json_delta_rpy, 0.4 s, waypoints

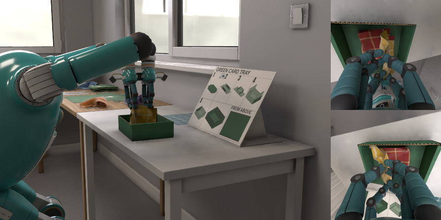R 459 1 121, 6 -27 -96, 2 96 -27, 0, tips 0 -10 145, 12 4 145, -12 3 147. L 524 0 121, -7 -28 -96, -3 -96 28, 0, tips 0 1 145, 12 -13 144, -12 -8 148. Base. Camera 28 -1478 365, 35 92 -17, 93 -36 -1

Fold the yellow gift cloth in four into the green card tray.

{"right": {"position": {"x": -0.2, "y": 24.1, "z": -17.1}, "rotation": {"roll": -0.4, "pitch": -0.3, "yaw": 0.0}, "thumb": {"thumb_x": 0.0, "thumb_y": 12.0, "thumb_z": -5.6}, "index": {"index_x": 0.0, "index_y": -6.3, "index_z": -2.9}, "middle": {"middle_x": 0.0, "middle_y": -11.0, "middle_z": -5.0}}, "left": {"position": {"x": -0.2, "y": 24.0, "z": -16.6}, "rotation": {"roll": -0.4, "pitch": -0.2, "yaw": 0.0}, "thumb": {"thumb_x": 0.0, "thumb_y": -10.5, "thumb_z": -5.2}, "index": {"index_x": 0.0, "index_y": 1.8, "index_z": -0.7}, "middle": {"middle_x": 0.0, "middle_y": 15.9, "middle_z": -7.0}}, "base": {"forward": 0.0, "left": 0.2, "turn_left": 0.0}}
